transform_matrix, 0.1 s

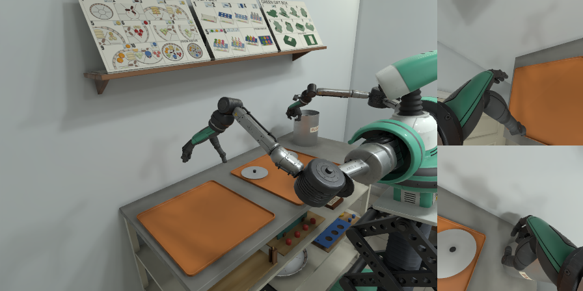R 673 -239 196, 2 0 -100, 99 -16 2, 15, tips 17 26 106, 17 68 108, 6 43 74, -10 40 66, -21 39 59. L 469 575 293, 1 0 -100, -85 -53 -1, 96, tips 15 21 118, 21 -114 119, 4 -115 120, -12 -115 117, -28 -112 97. Base. Camera -193 1035 664, 73 -57 -37, -64 -76 -7
right matrix: 0.162 0.987 0.022 0.673 0.987 -0.162 -0.001 -0.239 0.002 0.022 -1.000 0.196; gripper: 0.015; thumb: 0.017 0.026 0.106; index: 0.017 0.068 0.108; middle: 0.006 0.043 0.074; ring: -0.010 0.040 0.066; little: -0.021 0.039 0.059
left matrix: 0.528 -0.849 0.006 0.469 -0.849 -0.528 0.002 0.575 0.001 -0.006 -1.000 0.293; gripper: 0.096; thumb: 0.015 0.021 0.118; index: 0.021 -0.114 0.119; middle: 0.004 -0.115 0.120; ring: -0.012 -0.115 0.117; little: -0.028 -0.112 0.097
base: 0.000 0.000 0.000

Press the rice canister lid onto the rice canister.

right matrix: 0.093 0.995 0.022 0.669 0.996 -0.093 0.000 -0.189 0.002 0.022 -1.000 0.178
left matrix: 0.528 -0.849 0.006 0.470 -0.849 -0.528 0.002 0.575 0.001 -0.006 -1.000 0.292; little: -0.028 -0.113 0.096
